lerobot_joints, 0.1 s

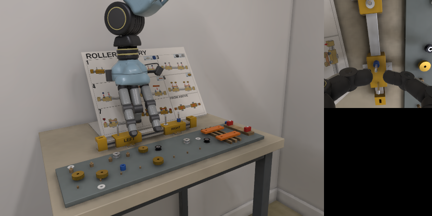R joints 37 64 22 67 -24 53 -134, 824 -367 67, 1 0 -100, -52 85 0, 16, tips 0 -21 158, 30 123 158, 0 18 161, -30 120 161. Torso joints 621. Camera 618 261 272, 18 -95 -26, -98 -17 -5
{"j1.pos": 37.0, "j2.pos": 63.8, "j3.pos": 21.6, "j4.pos": 66.8, "j5.pos": -23.9, "j6.pos": 53.4, "j7.pos": -133.9, "grip.pos": 10, "thumb_x.pos": 0.0, "thumb_y.pos": -20.6, "thumb_z.pos": 157.5, "index_x.pos": 30.3, "index_y.pos": 123.3, "index_z.pos": 158.2, "middle_x.pos": 0.0, "middle_y.pos": 18.3, "middle_z.pos": 160.7, "ring_x.pos": -30.3, "ring_y.pos": 120.5, "ring_z.pos": 160.8, "t1.pos": 621.2}

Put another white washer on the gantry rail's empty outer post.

{"j1.pos": 32.9, "j2.pos": 63.2, "j3.pos": 19.6, "j4.pos": 66.0, "j5.pos": -21.7, "j6.pos": 54.4, "j7.pos": -123.5, "grip.pos": 11, "thumb_x.pos": 0.0, "thumb_y.pos": -20.9, "thumb_z.pos": 157.6, "index_x.pos": 30.3, "index_y.pos": 124.6, "index_z.pos": 156.7, "middle_x.pos": 0.0, "middle_y.pos": 17.7, "middle_z.pos": 160.6, "ring_x.pos": -30.3, "ring_y.pos": 125.6, "ring_z.pos": 156.3, "t1.pos": 620.9}
